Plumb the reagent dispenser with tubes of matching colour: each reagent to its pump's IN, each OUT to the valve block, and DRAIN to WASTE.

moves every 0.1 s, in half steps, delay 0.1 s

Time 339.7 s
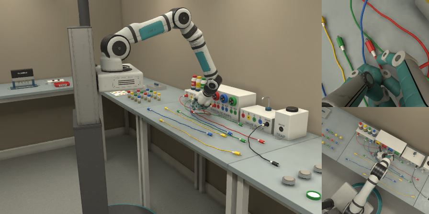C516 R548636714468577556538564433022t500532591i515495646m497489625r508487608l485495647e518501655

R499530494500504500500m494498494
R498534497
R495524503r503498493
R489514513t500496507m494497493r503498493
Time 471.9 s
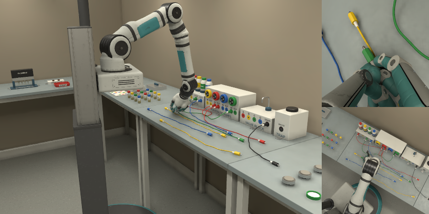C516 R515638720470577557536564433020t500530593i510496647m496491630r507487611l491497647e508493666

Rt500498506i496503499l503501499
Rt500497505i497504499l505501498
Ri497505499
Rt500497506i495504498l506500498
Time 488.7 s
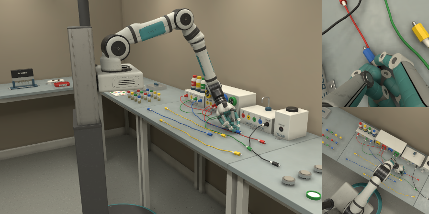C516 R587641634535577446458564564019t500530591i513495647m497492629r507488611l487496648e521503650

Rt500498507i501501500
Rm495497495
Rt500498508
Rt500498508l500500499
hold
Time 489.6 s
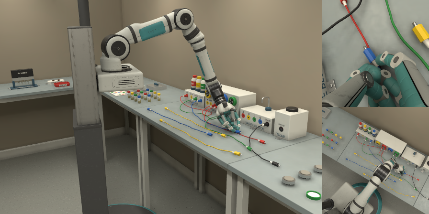C516 R587641634536577447456564563020t500530592i514495647m496492629r507488611l487496647e521502650

R495502496500484500500
R497502495500488500500
R495502496500490500500t500498507
Rt500498508
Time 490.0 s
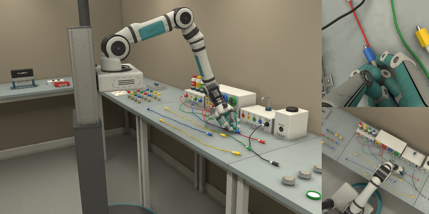C516 R586642633541577451450564558020t500530592i514495647m496491629r507487611l487496647e521501649

hold
hold
Ri497501500l504501500
Rt500497506
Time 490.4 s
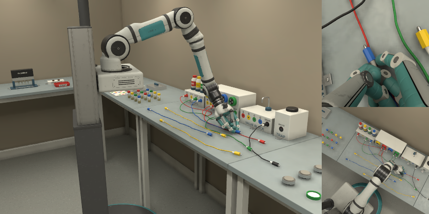C516 R586642633542577451450564558020t500530592i513495647m496491629r507488611l487496647e521501649

Rt500497506i497501500
Ri497501500l504501500
Ri496501499
Ri497501499l504501499
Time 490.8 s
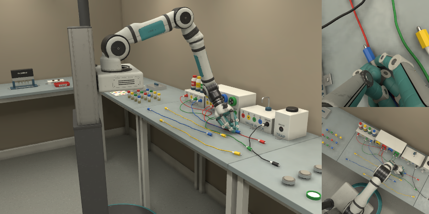C516 R586642633542577451450564558020t500530592i511497648m496491629r507487611l490497648e521501649

Rt500498507i497501499l506502497
Ri496501499l507502496
Rt500498508l507502496
hold
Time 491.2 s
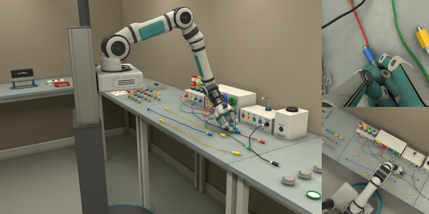C516 R586642633542577451450564558020t500530593i511497648m496491629r507487611l492498647e521501649

Ri493501497
hold
hold
R499498498
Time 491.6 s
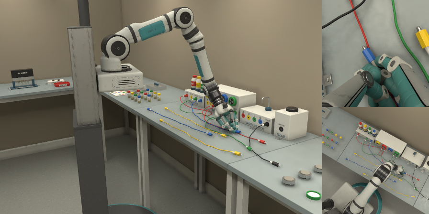C516 R586642633541577451450564558020t500531593i511497648m496491629r507487611l492498647e521501649

R501496497
R501494497
R499492498
R499490498
R499488498
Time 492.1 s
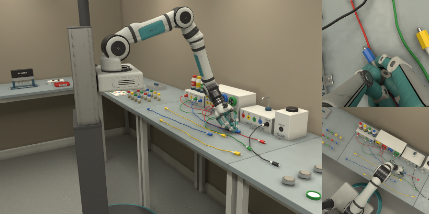C516 R586641633541577451450564558020t500530594i510498648m496491629r507487611l492498647e520500649

R499480498
R499476498
R499482498
hold
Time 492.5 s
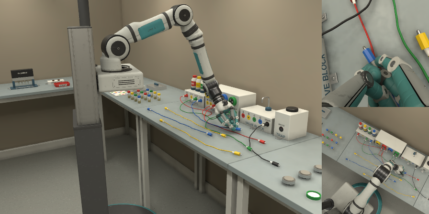C516 R586637633542577451450564558020t500531593i510498648m496491630r507487611l492498647e519497648

R498498497
hold
R497496499
R495488503499496498500
R487480510497490499500
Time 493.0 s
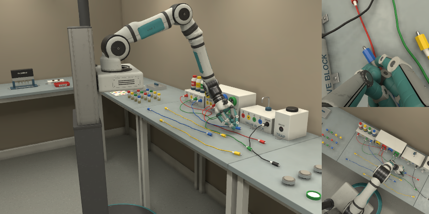C516 R586636633542576451450564558020t500530594i510498648m496491629r507487611l492498647e518496648

R475476524495482499500
R465476539495474499500
R456478547492468498500
R452478552492466498500
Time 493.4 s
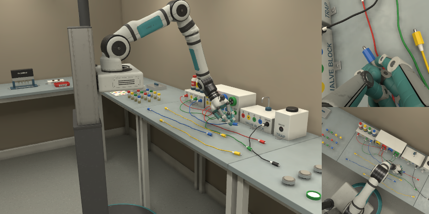C516 R581632640550574455442567547020t500530593i510498648m496491630r507488611l492498647e514490653

R451478555492466498500
R452480556492466498500
R455484557492464498500
R456488559495464499500
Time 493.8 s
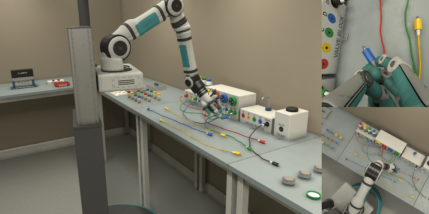C516 R570627654563570466433571523020t500530594i510498648m496491629r507487611l492498647e507486660

R460492561496464500500
R461498563494464501500
R463502564495464503500
R466502564496464505500
